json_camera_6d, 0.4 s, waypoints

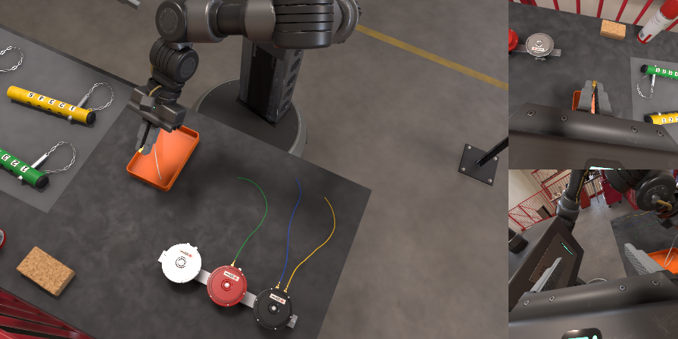R -234 -408 916, 85 44 27, -38 89 -25, 110. L -241 -49 922, -40 81 43, -85 -51 17, 7. Base. Camera 1017, 8 -42 -90
{"right": {"position": [-0.234, -0.408, 0.916], "rotation": [0.352, -0.115, -0.929, -0.381, 0.889, -0.255], "gripper": 0.110}, "left": {"position": [-0.241, -0.049, 0.922], "rotation": [-0.353, 0.294, -0.888, -0.846, -0.506, 0.169], "gripper": 0.007}, "base": [0.000, 0.000, 0.000]}

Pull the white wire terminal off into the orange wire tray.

{"right": {"position": [-0.234, -0.408, 0.916], "rotation": [0.352, -0.115, -0.929, -0.381, 0.889, -0.255], "gripper": 0.110}, "left": {"position": [-0.241, -0.020, 1.029], "rotation": [-0.414, 0.264, -0.871, -0.789, -0.580, 0.200], "gripper": 0.000}, "base": [0.000, 0.000, 0.000]}
